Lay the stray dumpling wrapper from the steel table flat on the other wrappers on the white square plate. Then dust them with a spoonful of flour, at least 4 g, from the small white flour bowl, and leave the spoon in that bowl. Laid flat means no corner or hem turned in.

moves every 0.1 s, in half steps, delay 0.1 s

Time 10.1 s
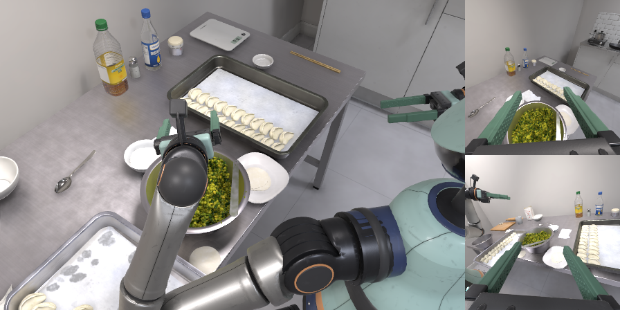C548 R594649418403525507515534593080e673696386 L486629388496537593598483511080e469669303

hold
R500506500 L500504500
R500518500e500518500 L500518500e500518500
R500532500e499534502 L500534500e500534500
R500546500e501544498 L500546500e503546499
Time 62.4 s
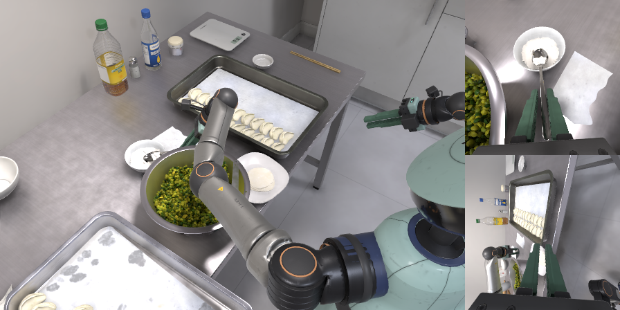C548 R601686448432562539554579470010e703670393 L469723449444582490494508599016e494672384

hold
hold
hold
hold
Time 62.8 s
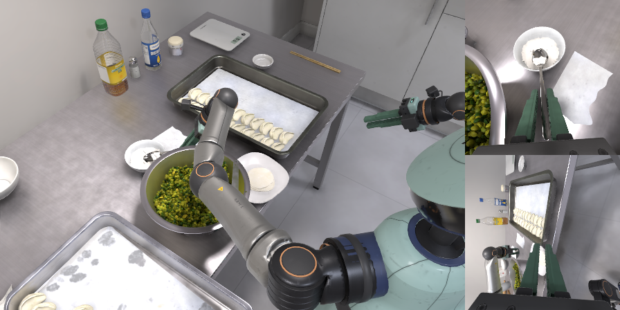C548 R601686448432562539554579470010e703670393 L469723449444582490494508599016e494672384

hold
hold
hold
hold
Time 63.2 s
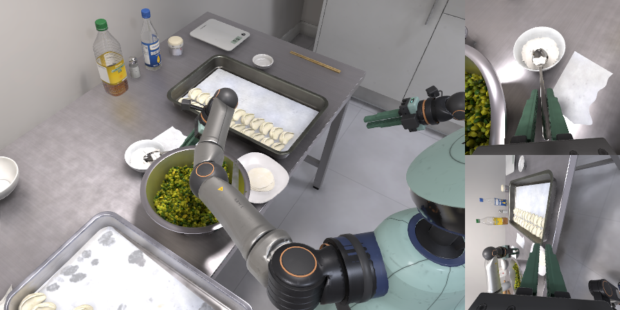C548 R601686448432562539554579470010e703670393 L469723449444582490494508599016e494672384

hold
hold
hold
hold
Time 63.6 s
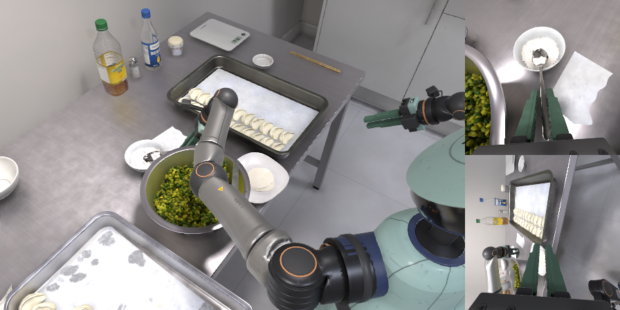C548 R601686448432562539554579470010e703670393 L469723449444582490494508599016e494672384

hold
hold
hold
hold
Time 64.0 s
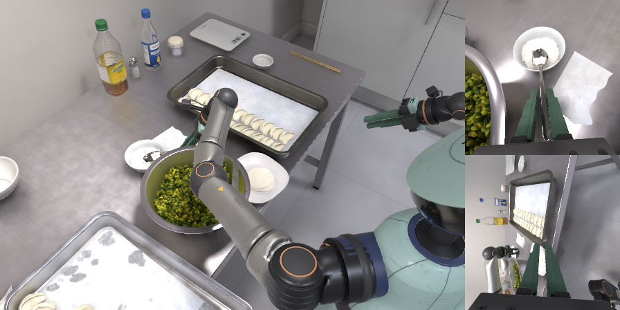C548 R601686448432562539554579470010e703670393 L469723449444582490494508599016e494672384

hold
hold
hold
hold
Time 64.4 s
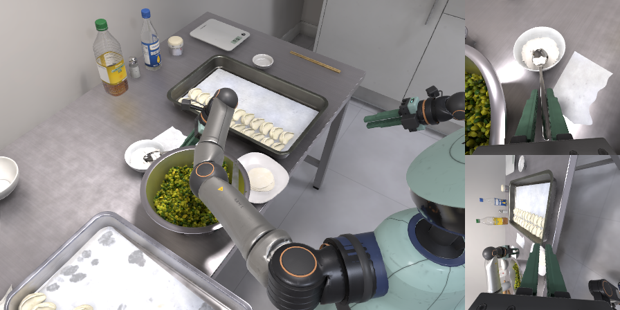C548 R601686448432562539554579470010e703670393 L469723449444582490494508599016e494672384

hold
hold
hold
hold
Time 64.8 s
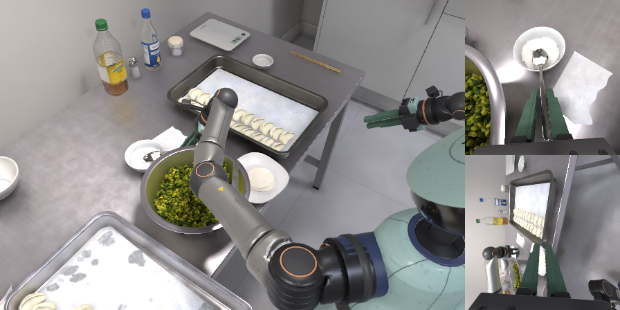C548 R601686448432562539554579470010e703670393 L469723449444582490494508599016e494672384

hold
hold
hold
L500500500500500500484
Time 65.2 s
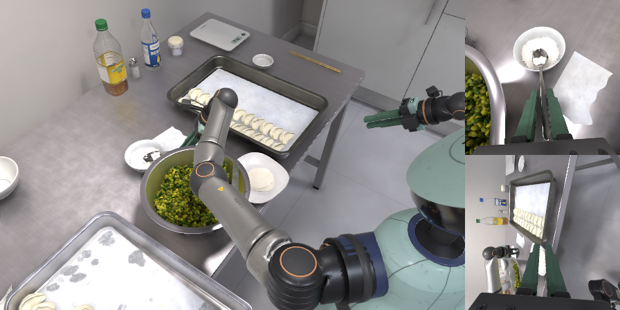C548 R601686448432562539554579470010e703670393 L469723449444582490494508599016e494672384

hold
hold
hold
hold
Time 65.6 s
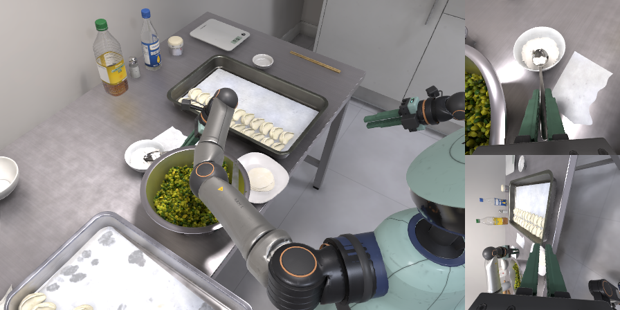C548 R601686447432562539554579470010e703670393 L469723449444582490494508599010e494672384

hold
hold
L503484499504500489500
L503466497508502477500
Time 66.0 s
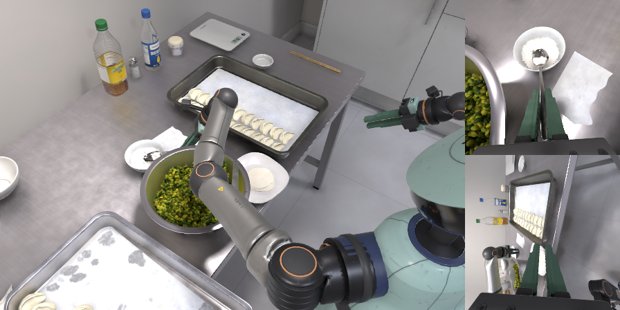C548 R601686448432562539554579470010e703670393 L469723449444582490494508599010e494672384

L501454496511502470500
L503452497510500467500
L503452499511498466500
L502456501511496466500
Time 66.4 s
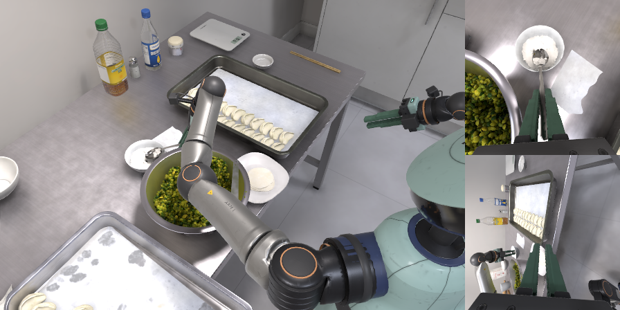C548 R601686448431562539554579470010e703670393 L470714448462592497496502600010e488668380

L497462501511494466500
L497466501511494466500
L496476500508496467500
L492488499505496468500
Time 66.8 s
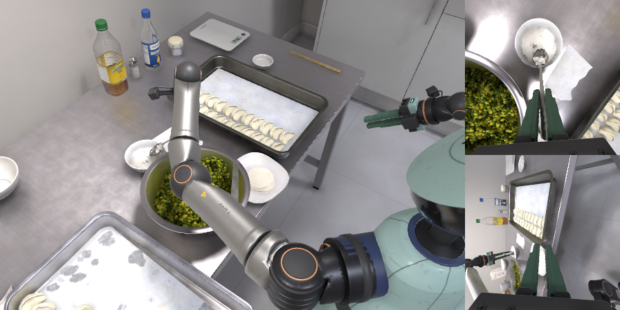C548 R601686448432562539554579470010e703670393 L470706448488599504492495600010e485664377

L489502500502498477500
L485510501500500487500
L485514501
L485514499
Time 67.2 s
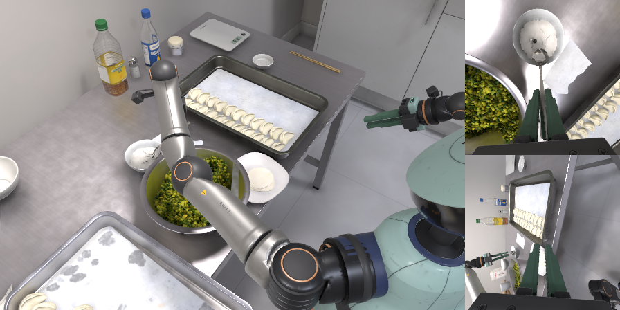C548 R601686448432562539554579470010e703670393 L467705448506600506489495599010e486661379

L484514498500500504500
L484514498500498506500
L487516500501500509500
L491518501500502513500
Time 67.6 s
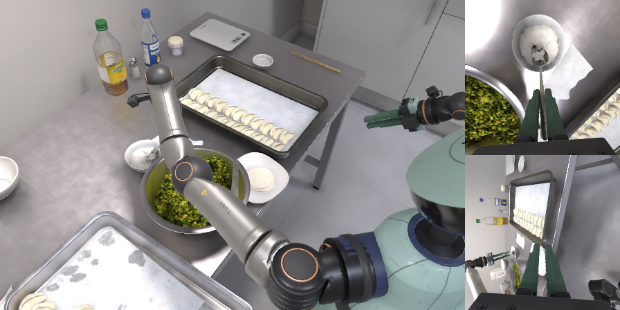C548 R601686447432562539554579470010e703670393 L464709448504600506489494599010e486662379

L494522500497502520500
L496524499494502528500
L498526499493504531500
L498526499493506531500
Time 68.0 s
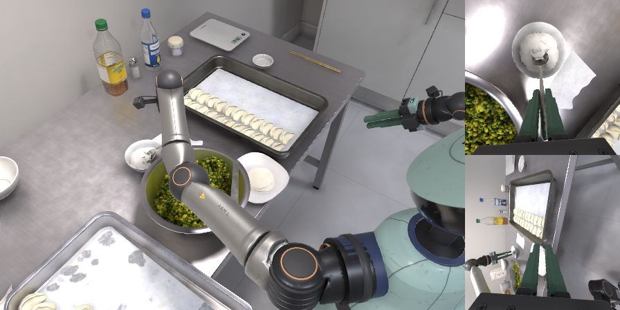C548 R601686448432562539554579470010e703670393 L462713448489599504491495600010e484666377

L498524499491506531500
L496520499491506531500
L496516499493504531500
L496512499493502530500
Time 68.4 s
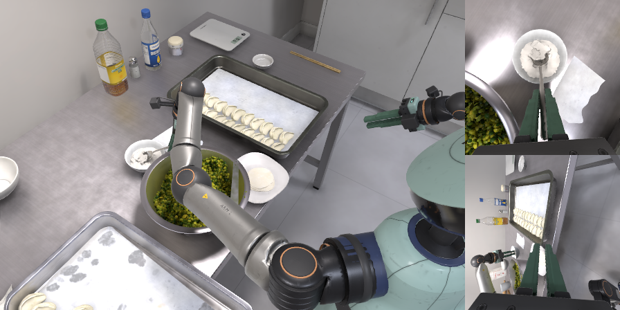C548 R601686448432562539554579470010e703670393 L462718448466594499497500600010e485669378

L498506499497500526500
L498500499497500525500
L499492497498500523500
L502484501499500519500
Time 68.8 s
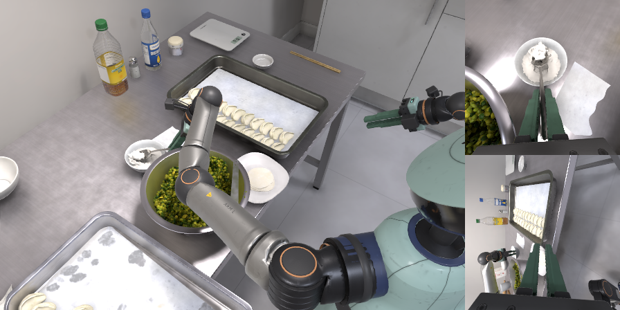C548 R601686448432562539554579470010e703670393 L461720448447584496497503600010e487671379

L504480501500500517500
L503482499499500515500
L500490500498500510500
L500496500
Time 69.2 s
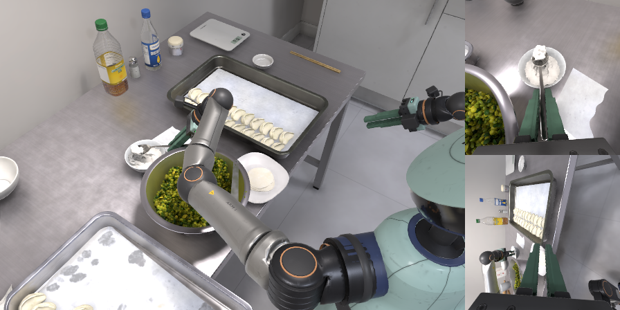C548 R601686448432562539554579470010e703670393 L462716448436577496497503600010e488671380

hold
hold
hold
hold
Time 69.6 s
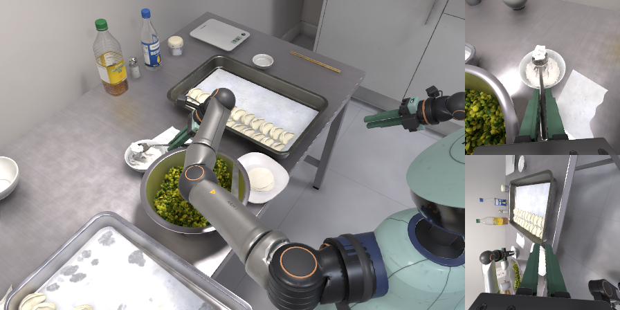C548 R601686448432562539554579470010e703670393 L462716448435575495497503600010e489670380

L511494510502500505500e511492510
L524488522503500510500e525486520
L538486529504500512500e535480528
L549488529504502512500
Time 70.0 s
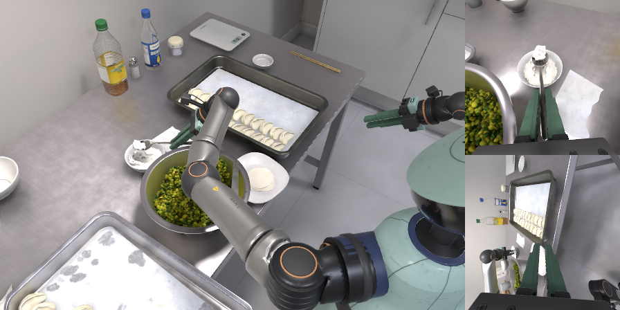C548 R601686448431562539554579470010e703669393 L464714450432573496497502600010e491669382

L562488523501504509500e541488528
L575492517500504504500e542490526
L582496513499504502500e540494519
L586500510499504502500
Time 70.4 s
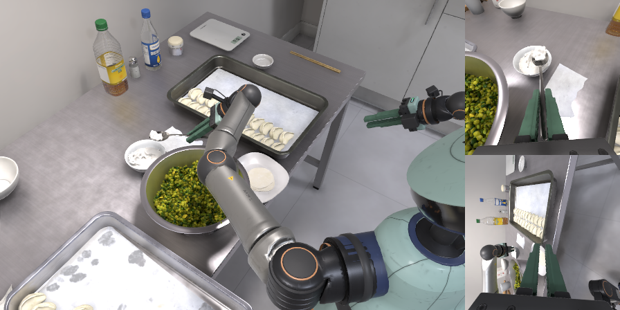C548 R601686448431562539554579470010e703669393 L477712455427569499498500600010e500666388

L586498509498504499500e547494522
L587498507498504499500e549486518
L587500502498506499500
L587502496498508499500e536492511
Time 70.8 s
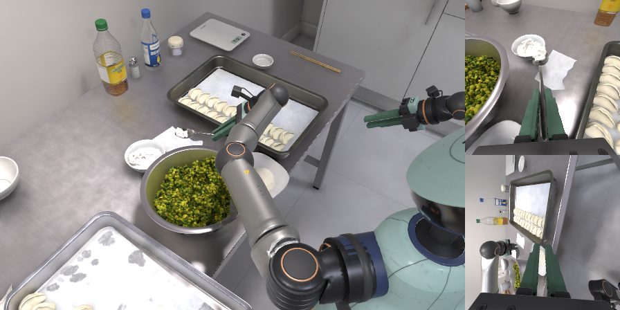C548 R601686448432562539554579470010e703670393 L496712457427568500502501600010e510665393

L584504486499508497500e527482508
L580506480499508497500e523480506
Re500496500 L576508473499508497500e521476506
L575512464498508495500e518476504
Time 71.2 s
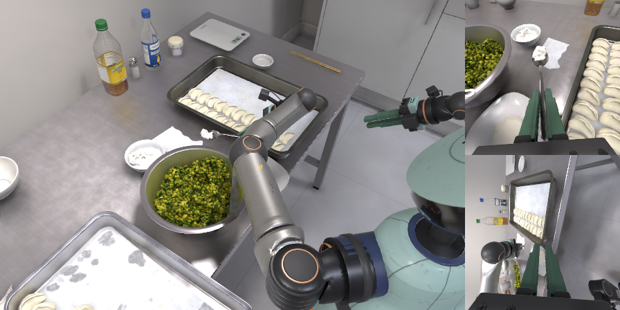C548 R601686448431562539554579470010e703669393 L515713455428569505508502600010e517661395

L571510458498508495500e513470500
L568510455498510495500e516468502
L567512452498510495500e519466501
L566512450498510495500e522466499
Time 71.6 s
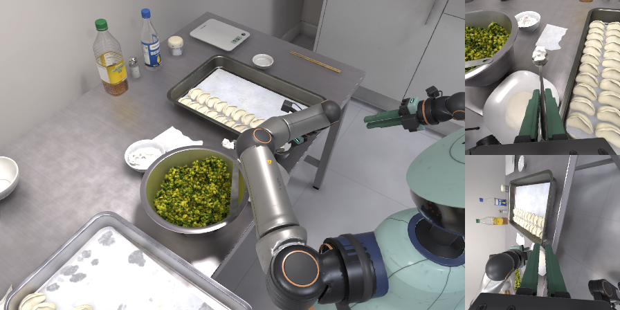C548 R601686447432562539554579470010e703670393 L531715446431572509516502599010e520655395

L566512450498510495500e528468500
L563512451498510495500e532468499
L563512451498510495500e532482501
L563514451498510495500e534484500
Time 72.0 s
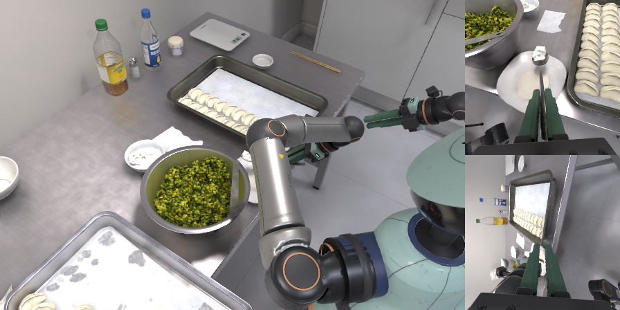C548 R601686448432562539554579470010e703670393 L545718435434574514524503597010e526648395

L557512455498510495500e537482499
L547508464499508497500e530488498
L527506478
hold
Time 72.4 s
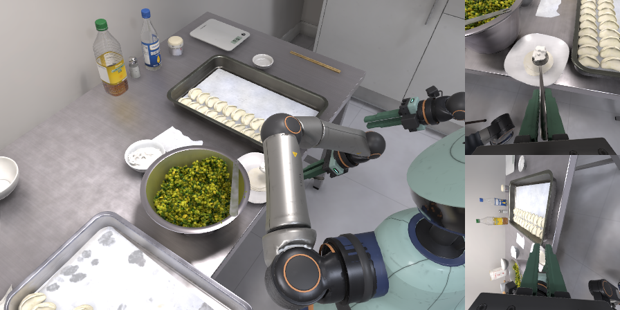C548 R601686447431562539554579470010e703669393 L558720426438576518531503595010e533645395

L500500500498500499500
hold
hold
hold
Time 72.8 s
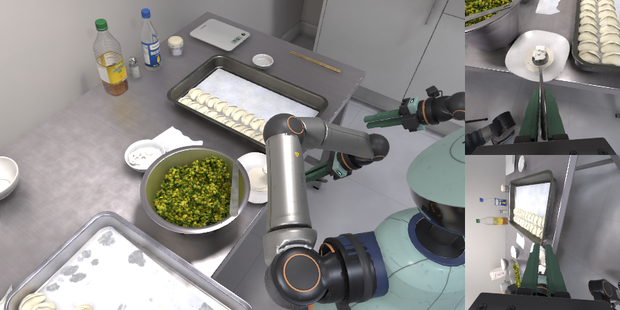C548 R601686447432562539554579470010e703669393 L559721425438577517531504595010e534645395

hold
hold
L500492500498500489500
L501484498493500478500
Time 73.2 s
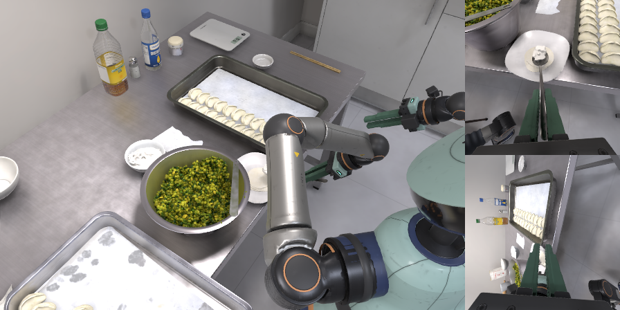C548 R601686447432562539554579470010e703669393 L559721425438577517531504595010e534645395

L499480497491500473500
L498480499491500471500
L496480500491500471500
L494482500490500471500
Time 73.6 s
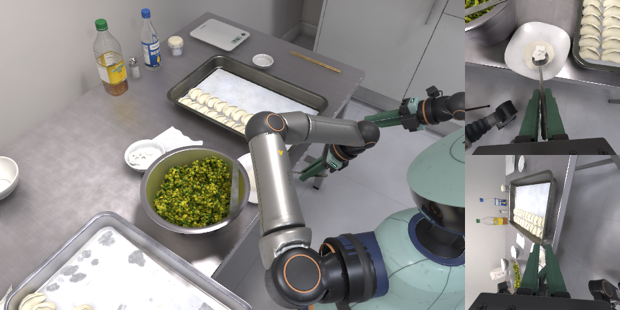C548 R601686448431562539554579470010e703669393 L559717425454588513532503595010e522642393

L493482502491500473500
L493482502492500476500
L490482503494500476500
L489482502493500478500
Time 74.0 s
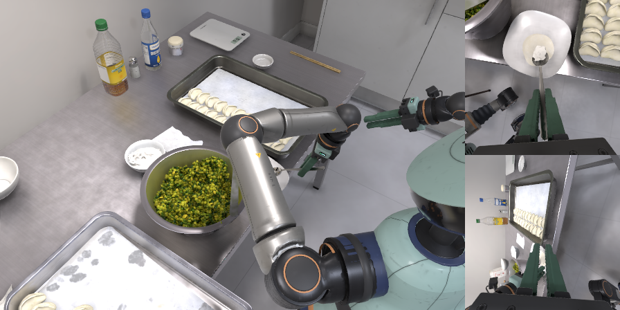C548 R601686448431562539554579470010e703669393 L557713425473596507533502595010e510642390

L488482504493500478500
L490482505493500478500
L488484504493500478500
L488486504494500481500
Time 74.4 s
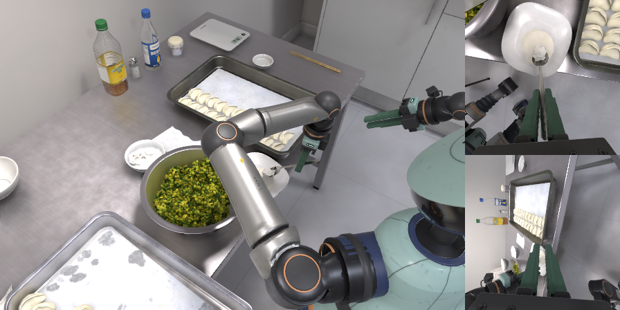C548 R601686448431562539554579470010e703669393 L555709426490600502533502594010e501644386

L493492502495500490500
hold
L500500500500500500500
hold
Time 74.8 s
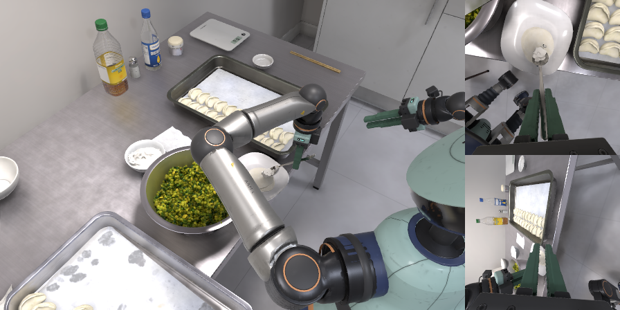C548 R601686448432562539554579470010e703669393 L553707426500600498533502594010e496645384

hold
hold
hold
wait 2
L497496501498500495500
